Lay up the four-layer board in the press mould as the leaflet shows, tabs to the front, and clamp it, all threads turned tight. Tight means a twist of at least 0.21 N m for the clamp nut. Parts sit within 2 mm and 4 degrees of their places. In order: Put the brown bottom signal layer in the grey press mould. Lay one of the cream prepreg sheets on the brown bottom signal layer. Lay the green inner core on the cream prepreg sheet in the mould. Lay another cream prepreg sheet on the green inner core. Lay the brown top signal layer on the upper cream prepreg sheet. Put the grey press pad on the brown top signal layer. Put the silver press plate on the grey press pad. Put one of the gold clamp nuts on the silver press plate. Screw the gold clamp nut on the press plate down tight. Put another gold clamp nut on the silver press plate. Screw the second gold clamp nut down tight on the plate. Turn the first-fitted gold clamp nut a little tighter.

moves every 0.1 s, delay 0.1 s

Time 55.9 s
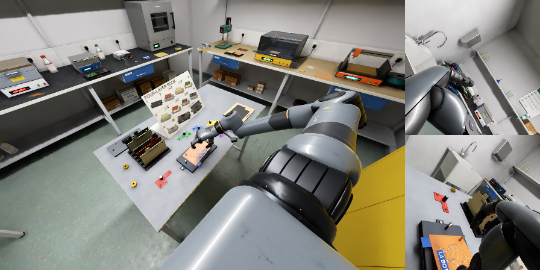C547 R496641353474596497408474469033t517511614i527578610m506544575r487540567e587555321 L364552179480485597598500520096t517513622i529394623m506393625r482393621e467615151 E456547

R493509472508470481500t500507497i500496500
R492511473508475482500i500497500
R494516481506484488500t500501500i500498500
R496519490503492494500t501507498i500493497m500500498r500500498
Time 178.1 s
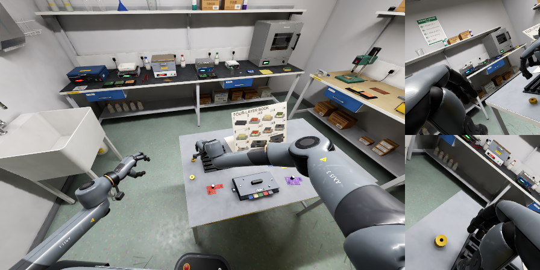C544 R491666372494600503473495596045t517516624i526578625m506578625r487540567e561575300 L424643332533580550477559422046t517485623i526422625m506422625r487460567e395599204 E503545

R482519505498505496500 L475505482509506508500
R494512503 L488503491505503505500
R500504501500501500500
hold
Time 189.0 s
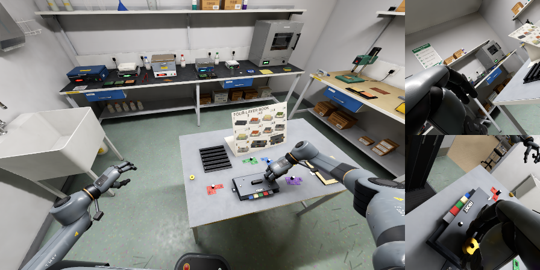C544 R597672337498600502404499472030t516524623i526570625m506570625r487540566e607583274 L415645326529577557464564432046t517485623i526422625m506422625r487460567e398600200 E503545

hold
hold
R500501500499500500500t500503500i500496500m500496500
Rt500508500i499491500m500491500
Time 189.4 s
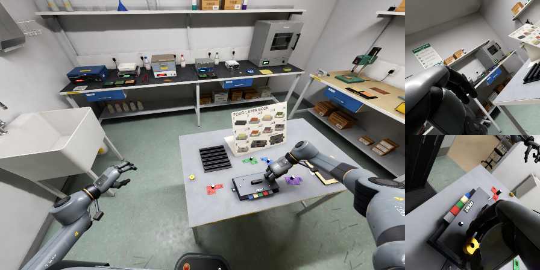C544 R597673337498600501404499472029t516524623i526570625m506569625r487540566e606583274 L415645326529577557464564432046t517485623i526422625m506422625r487460567e398600200 E503545

Rt501503500i500498500m500498500
Rt501513496i500494498m500494497r500500498
Rt503525491i499489496m500490495r500500497
R500500500499503500500t504532487i499484494m500485493
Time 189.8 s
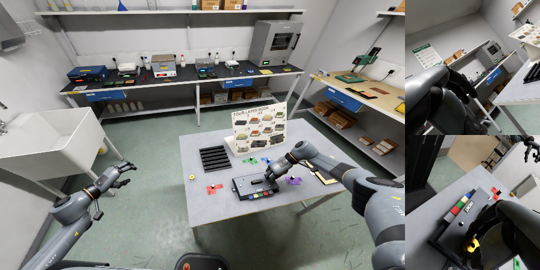C544 R597673337498600501404499472019t516530623i525565624m506565624r487540565e606583274 L415645326529577557464564432046t517485623i526422625m506422625r487460567e398600200 E503545

R499500500499514500500t504530488r500500497
R499500499500528500500t504530487i499484494m500484493r500500497
R499500499501539499500i499484495
R499500499501547500500m500485494r500500497
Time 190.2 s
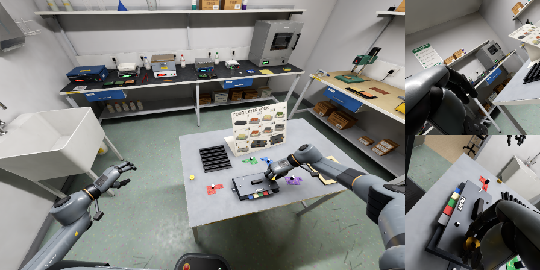C544 R597673337499600500401499510017t516531623i525564624m506565624r487540561e614581265 L415645326529577557464564432046t517485623i526422625m506422625r487460567e398600200 E503545

R499500499500551500500
R499500500500551500500
R499500500501551500500r500501498
R499500501501549500500
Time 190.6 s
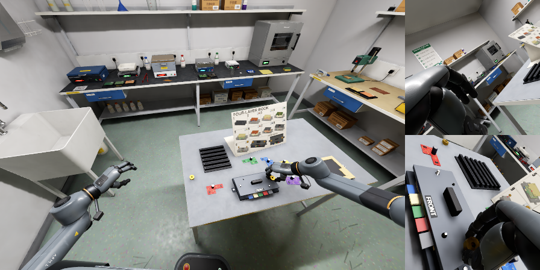C544 R597673337499600500436499577017t516531622i525564624m506565624r487541559e623574250 L415645326529577557464564432046t517485623i526422625m506422625r487460567e398600200 E503545

R499500501500539500500
R499500501500529500500m500484493r500501498
R498500502500527500500
R498500502500530500500e493471529
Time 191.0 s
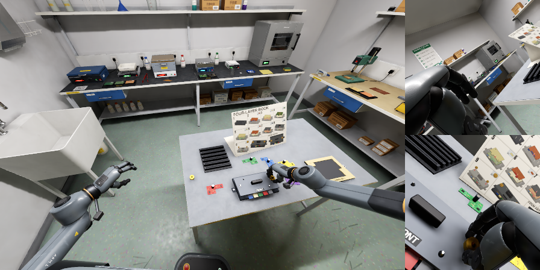C544 R596673337498600500483500599017t515530622i525564624m506565624r487542557e624562256 L415645326529577557464564432046t517485623i526422625m506422625r487460567e398600200 E503545

R499500502500534500500
R500500502500540499500 L499500500
R500500502499546499500
R501500502499550499500t506531487m500485494r500501500
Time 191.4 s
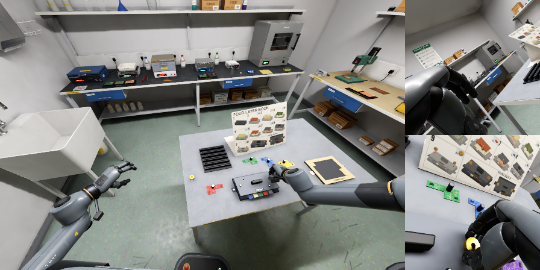C544 R597673337497600501543501590017t515530623i525563624m506564624r487542556e621558265 L415645326529577557464564432046t517485623i526422625m506422625r487460567e398600200 E503545

R501500501499550499500e484511525
R501500501499550499500
R501500501499550499500
R501500501499551499500e479516523 L501500500
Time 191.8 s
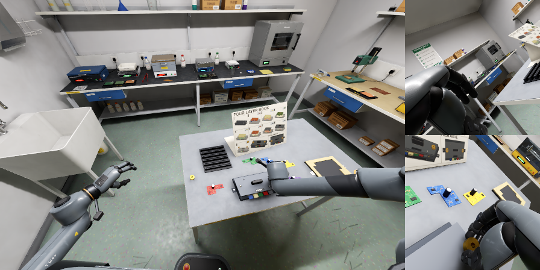C544 R597673337498600500594502535017t517530623i525564624m506564624r486543556e614563274 L415645326529577557464564432046t517485623i526422625m506422625r487460567e398600200 E503545

R501501501499551499500
R501500500499546500500e480514518
R501500500500539500500
R500501500500525500500
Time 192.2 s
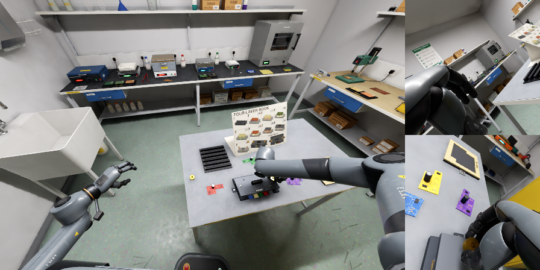C544 R597674337499600500594501467017t517530623i525564624m506564624r486543556e606569282 L415645326529577557464564432046t517485623i526422625m506422625r487460567e398600200 E503545

R500500500500511500500
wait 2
Rt503530488i499486495m500487494
R500501500t501515496i499493498m500494498
R501501500499498500500t500499500i500500501m500499500
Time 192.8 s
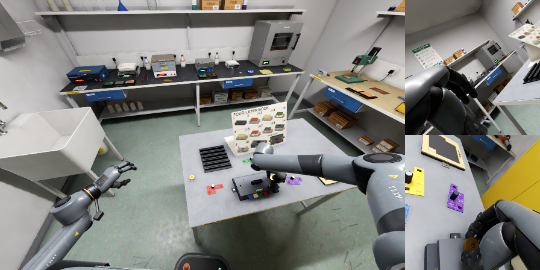C544 R597674337499600500591501458017t517530623i525564624m506564624r486543556e604570283 L415645326529577557464564432046t517485623i526422625m506422625r487460567e398600200 E503545

R501501500499486500500i500501500m500501500
R500501500500472500500t500499500i500502500m500502500 L500500500
R500501501501459501500t500499500i500502500m500503500e516485489
R500500500501451501500t500498500i500503500m500503500
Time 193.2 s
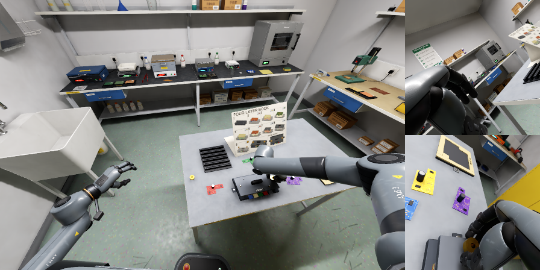C544 R597674337499600500599501486022t517527623i525565624m506566624r486543556e608567280 L415645326529577557464564432046t517485623i526422625m506422625r487460567e398600200 E503545

R499499499500448501500t500497500m500503500
R499499498500447500500t500498499e521484477 L500499499
R499499499501446501500
R499500500501447502500t500499500i500501500r500498504
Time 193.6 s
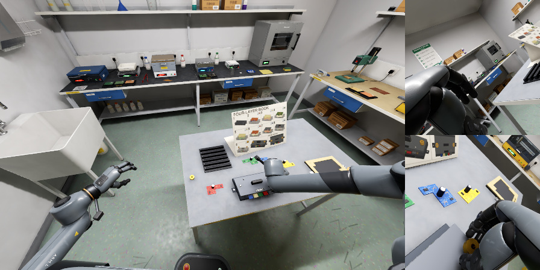C544 R597673337500600500580501560028t517524623i525568625m506569624r486543556e617560271 L415645326529577557464564432046t517485623i526422625m506422625r487460567e398600200 E503545

R499500499500447501500i500502500r500497506e514489478
R499500498500449501500t499500501r500497507
R499500498500459501500m500501500r500499505
R501500497500469501500r500500504
